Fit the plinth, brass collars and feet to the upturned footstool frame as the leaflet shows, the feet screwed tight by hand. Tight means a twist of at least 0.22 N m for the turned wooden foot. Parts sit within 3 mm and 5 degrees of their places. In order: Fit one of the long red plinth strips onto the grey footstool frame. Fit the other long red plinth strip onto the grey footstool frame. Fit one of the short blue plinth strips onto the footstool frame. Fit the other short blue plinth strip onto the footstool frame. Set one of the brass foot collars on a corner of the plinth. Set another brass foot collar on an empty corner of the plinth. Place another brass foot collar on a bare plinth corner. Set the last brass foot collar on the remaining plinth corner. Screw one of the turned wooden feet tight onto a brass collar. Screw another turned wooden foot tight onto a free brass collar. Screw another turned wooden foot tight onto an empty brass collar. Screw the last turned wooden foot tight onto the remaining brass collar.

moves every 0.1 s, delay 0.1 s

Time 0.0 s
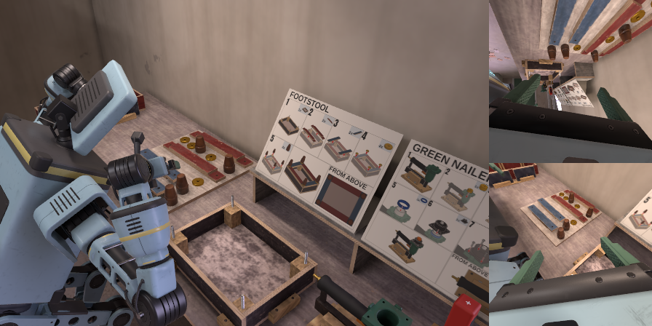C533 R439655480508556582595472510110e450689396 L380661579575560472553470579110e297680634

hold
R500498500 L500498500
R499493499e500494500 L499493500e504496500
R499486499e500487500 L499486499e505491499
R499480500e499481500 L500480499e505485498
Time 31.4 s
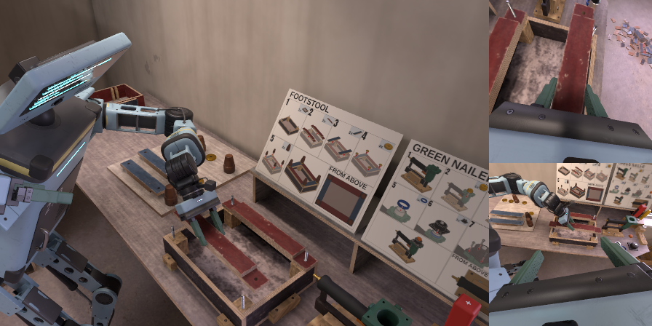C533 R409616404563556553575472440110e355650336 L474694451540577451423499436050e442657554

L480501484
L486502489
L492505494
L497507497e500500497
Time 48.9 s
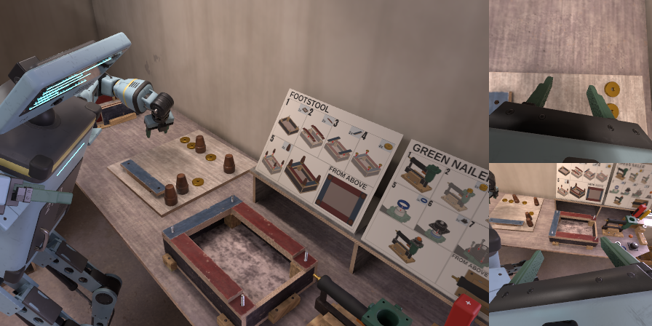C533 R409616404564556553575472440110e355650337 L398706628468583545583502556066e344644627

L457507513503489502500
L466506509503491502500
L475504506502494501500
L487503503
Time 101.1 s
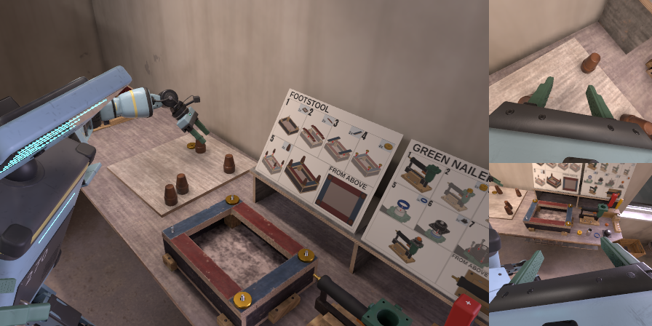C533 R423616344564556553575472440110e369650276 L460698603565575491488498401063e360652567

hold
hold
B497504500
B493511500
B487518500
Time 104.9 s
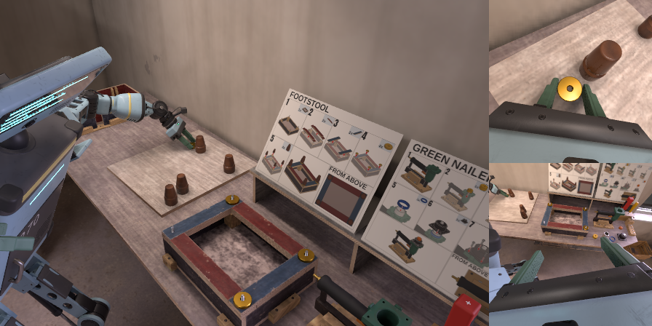C533 R404616375564556553575472440110e350650308 L442725634565575491488499401045e347657598

hold
L500489500
L501477500
L500467499e490495499
L500460499
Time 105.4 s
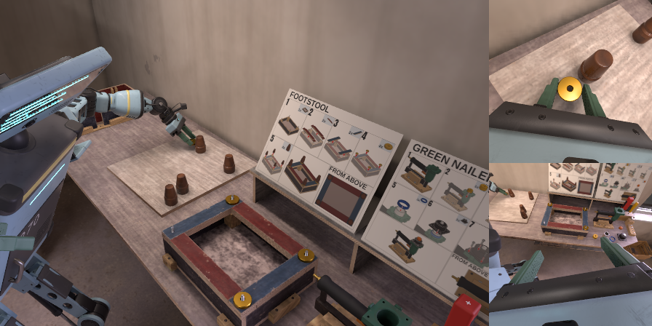C533 R404616375564556553575472440110e350650308 L442717634565575491488499401045e344655598

L501457497499500499500
L501458493499502499500
L501462482500504500500e491496499
L502468470500507500500e490499498
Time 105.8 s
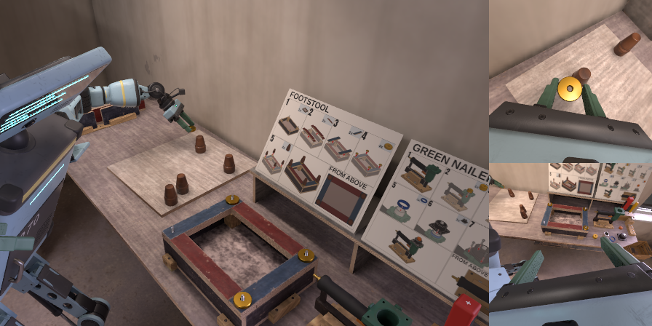C533 R404616375564556553575472440110e350650308 L442699631565575489485499401045e340652598

L502480458500509500500e488501497
L502491449500512500500
L502497445499513500500
L502499445499513500500e493500498
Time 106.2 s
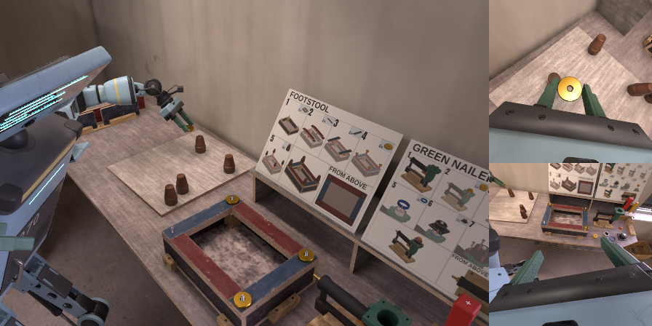C533 R404616375564556553575472440110e350650308 L442693610562575479469499405045e335652597

L502500445500513500500e494503498
L501500445500513500500e497502499
L501500445499513500500e499500500
L501500445499512500500e503499501
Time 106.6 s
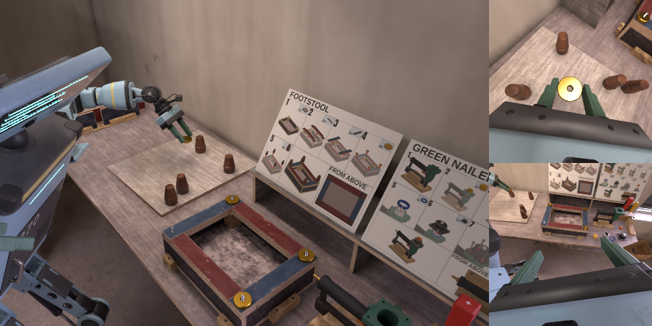C533 R404616375564556553575472440110e350650308 L442693587557575468452499412045e334652596

L502500445500512500500
L502500445500513500500
L501500445499513500500e512497504
L501499446499512500500e516499504
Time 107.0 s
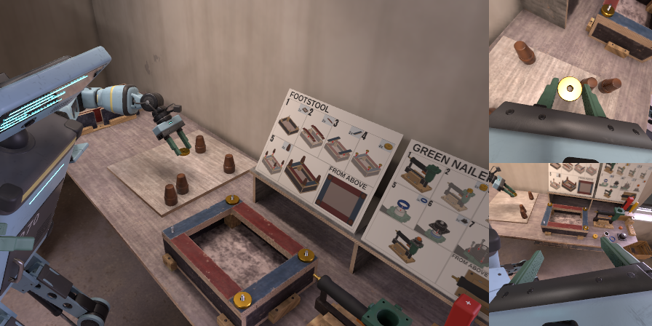C533 R404616375564556553575472440110e350650308 L442693563550576458437499422045e338650598

L501499446500513500500e521496505
L501499445500513500500e526494505
L500500445500512500500
L500499446500512499500
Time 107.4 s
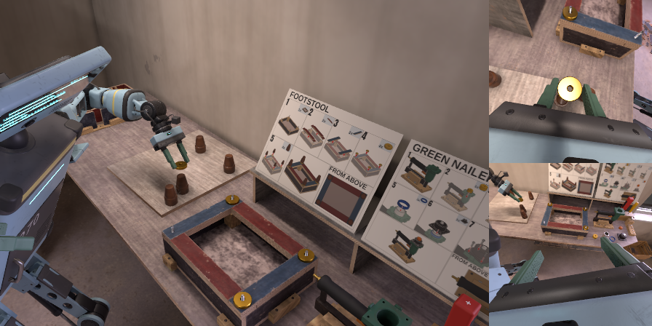C533 R404616375564556553575472440110e350650308 L442693540542576450424499435045e349648600

L500499446500513500500
L500499446499513500500
L501499446499512500500
L500500445500512500500
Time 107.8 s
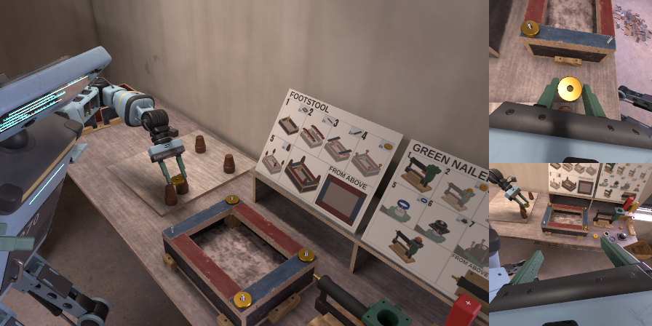C533 R404616375564556553575472440110e350650308 L441693517532576443413499451045e367644599

L500500445500513500500
L499499447500513500500e553489487
L500499451500511500500
L500499457499510499500
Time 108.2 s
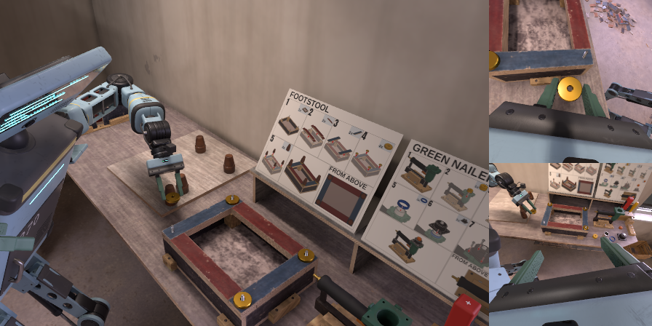C533 R404616375564556553575472440110e350650308 L441693494521576439406499467045e390639593

L499501467499508500500
L500503478500505500500
L500502489
hold
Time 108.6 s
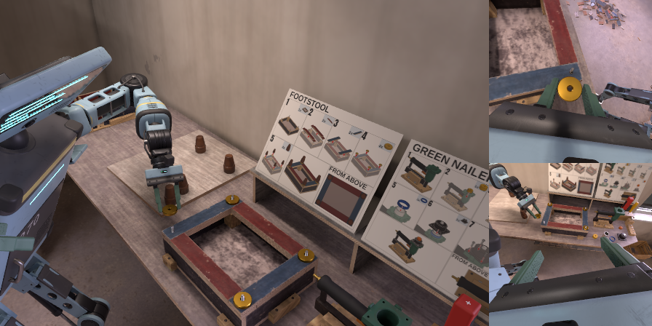C533 R404616375564556553575472440110e350650308 L441694484516576437403499475045e401639587

hold
hold
L503501491
L506502481
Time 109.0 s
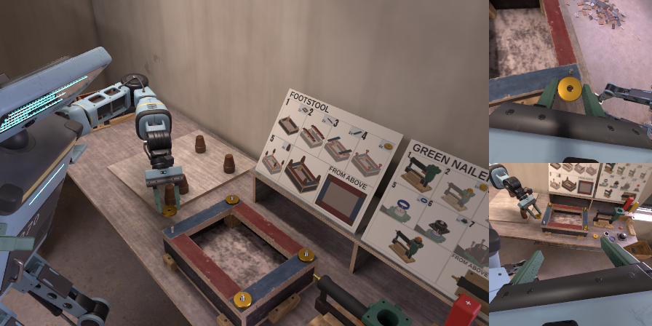C533 R404616375564556553575472440110e350650308 L441694483516576437403499475045e402639586

L507502475e525495483
L506502476e523494483
L504505484
L502510492
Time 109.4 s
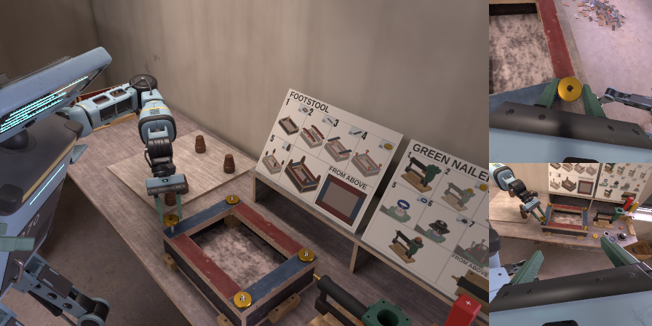C533 R404616375564556553575472440110e350650308 L443696473516576437403499475045e412637579

L501512498
L500512500
L500513500
L500513500
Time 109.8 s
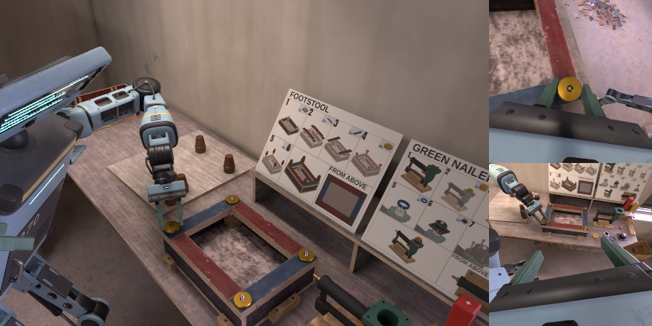C533 R404616375564556553575472440110e350650308 L444702473516576437403499475045e413640578

L499509500
hold
L500500500500501500500
hold
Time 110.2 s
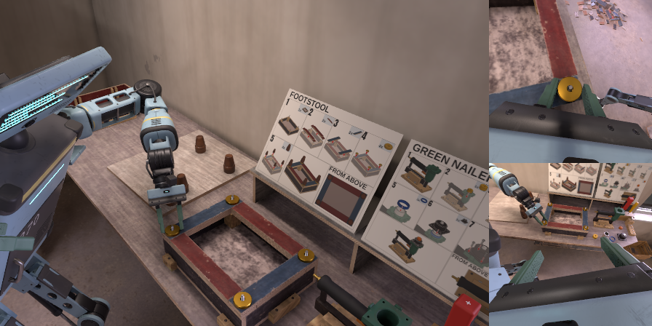C533 R404616375564556553575472440110e350650308 L444704473516576437403499475045e413641578

hold
L500501500500500500521
hold
hold
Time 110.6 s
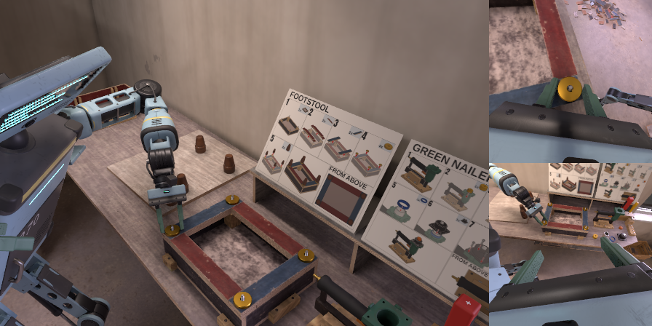C533 R404616375564556553575472440110e350650308 L444704472515576437403499475062e413641578

hold
L500498500
L500489501
L501480503500498500497
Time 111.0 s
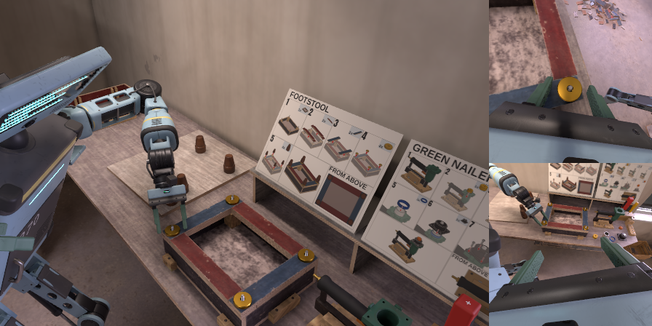C533 R404616375564556553575472440110e350650308 L444702473515576437403499475066e413641578

L505482513503491502500e492487507
L509490525507484505500e491488506
L512496533509480507500e489489509
L513499537510478507500
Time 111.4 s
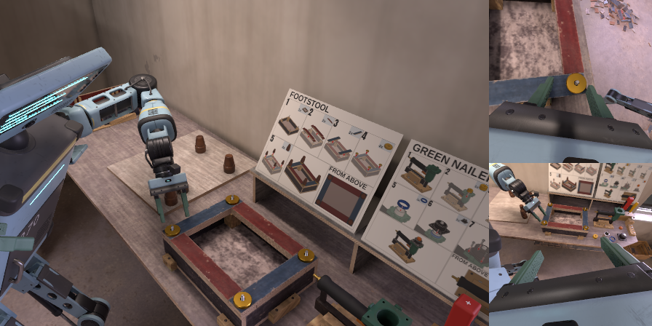C533 R404616375564556553575472440110e350650308 L447697482523582447410497456063e409636581

L510502539510476508500
L507501539510476508500
L501502540510475509500
L493502541509475510500
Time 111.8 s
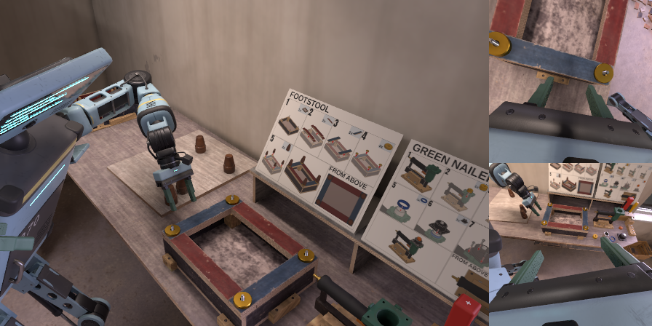C533 R404616375564556553575472440110e350650308 L450698499527591470432496427063e405634585

L484502543508474512500e481497510
L477501544507473513500e478498512
L471502544507473514500e475502514
L468504543506474514500e472506513
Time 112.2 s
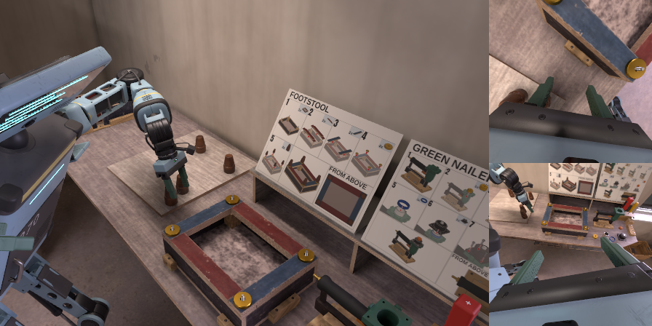C533 R404616375564556553575472440110e350650308 L441698517518598489466496406063e395634590

L471509540505475513500
L476516535503478512500
L485519525502484510500
L492517516501490506500
